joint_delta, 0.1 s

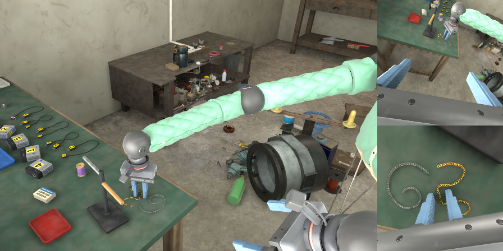R joints 76 -6 -75 43 -112 90 -40, 967 194 812, 0 0 -100, 100 -5 0, 22. L joints 11 53 28 119 -89 87 -10, 637 541 1108, 62 -55 -56, -59 -80 12, 110. Torso joints 611. Camera 746 959 1585, 7 -85 -53, -99 -10 3

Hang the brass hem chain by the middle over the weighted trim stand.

R500500500500500500500495 L499500502500501501499500
